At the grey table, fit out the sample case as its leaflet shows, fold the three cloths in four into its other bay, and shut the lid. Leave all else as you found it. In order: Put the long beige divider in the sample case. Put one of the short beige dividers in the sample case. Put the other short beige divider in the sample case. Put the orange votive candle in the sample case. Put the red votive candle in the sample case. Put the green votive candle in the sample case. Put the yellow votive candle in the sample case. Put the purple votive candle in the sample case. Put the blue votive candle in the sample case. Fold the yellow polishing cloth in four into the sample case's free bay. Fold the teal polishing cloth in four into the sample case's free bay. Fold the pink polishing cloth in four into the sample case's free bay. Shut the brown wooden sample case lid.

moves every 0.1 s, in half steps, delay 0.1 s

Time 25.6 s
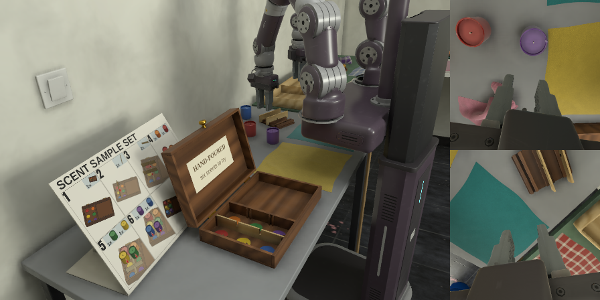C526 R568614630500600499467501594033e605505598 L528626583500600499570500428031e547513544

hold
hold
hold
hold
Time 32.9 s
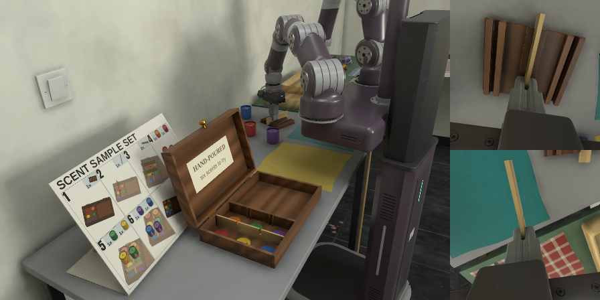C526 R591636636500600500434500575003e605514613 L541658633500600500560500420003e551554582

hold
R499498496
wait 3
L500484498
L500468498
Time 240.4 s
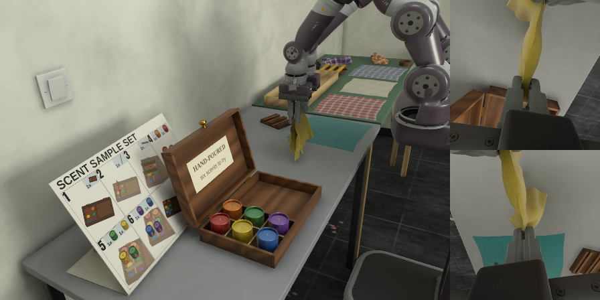C526 R561622558500600500412500547003e617523562 L547621533500600500588500453010e588512509

R504498499 L498498502
L500498500
hold
hold
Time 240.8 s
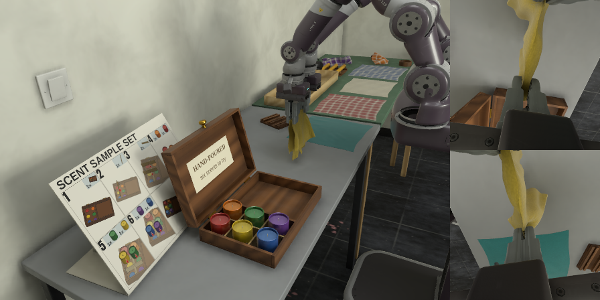C526 R561622558500600500414500551003e617523562 L547621533500600500586500449010e588512510

hold
hold
hold
hold
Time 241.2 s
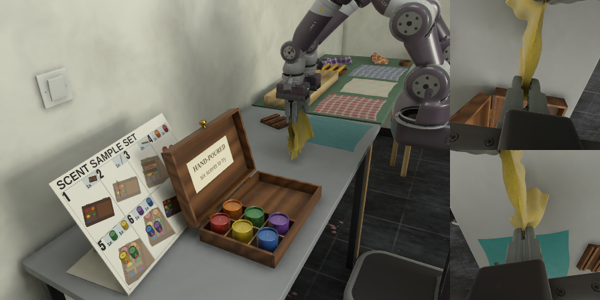C526 R561622558500600500414501551003e617523562 L546621533500600500586500449010e588512510

hold
hold
hold
hold
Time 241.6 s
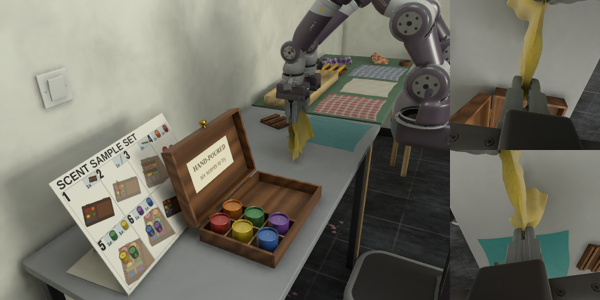C526 R561622558500600500414501551003e617523562 L546621533500600500586500449010e588512510

hold
hold
R509492498 L508500500507500497500
R513488495 L513502497514500493500
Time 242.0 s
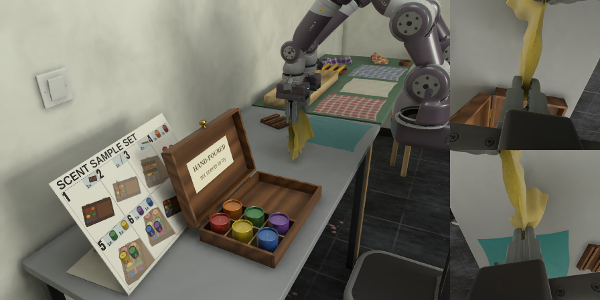C526 R561622558500600500414501551003e617523562 L546621533500600500586500449010e588512510

R516484491 L517504496519500490500
R516484491 L519506496521500488500
R516484493 L519508498521500486500
R516484493 L519508498521500486500
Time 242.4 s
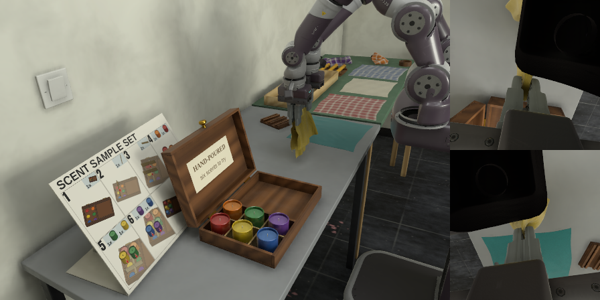C526 R564619556500600500414500551003e621520562 L550622532508599514586500449010e586512505

R516486491 L519506498521500488500
R516486491 L519506498521500490500
R514488493 L516504499516500491500
R511492496 L515504499512500492500
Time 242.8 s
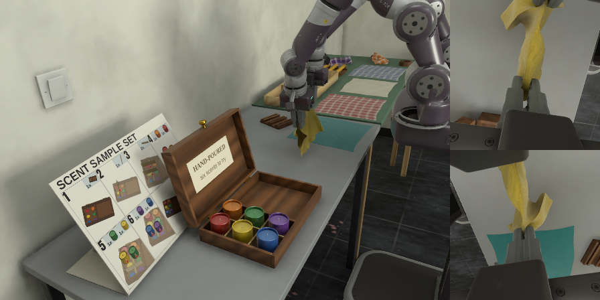C526 R567616554500600500414500551003e623517561 L553624532516594529586501449010e583514502

R506494499 L510502500
L506500501502500498500
R504498501
L502498500
